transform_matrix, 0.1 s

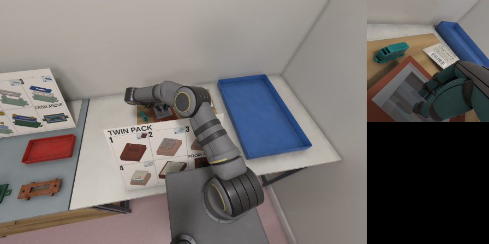R 540 170 48, 8 -4 -100, 23 -97 6, 7, tips 13 29 105, 18 49 105, 4 49 106. Base. Head -10 57. Camera 9 148 732, 53 -9 -84, -17 -99 0
matrix: 0.970 0.229 0.079 0.540 0.232 -0.972 -0.040 0.170 0.068 0.058 -0.996 0.048; gripper: 0.007; thumb: 0.013 0.029 0.105; index: 0.018 0.049 0.105; middle: 0.004 0.049 0.106
base: 0.000 0.000 0.000
head: -0.170 1.001

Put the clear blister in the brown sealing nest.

matrix: 0.970 0.229 0.080 0.540 0.232 -0.972 -0.039 0.170 0.069 0.056 -0.996 0.048; gripper: 0.000; thumb: 0.013 0.036 0.103; index: 0.018 0.046 0.104; middle: 0.004 0.045 0.104
head: -0.169 0.999
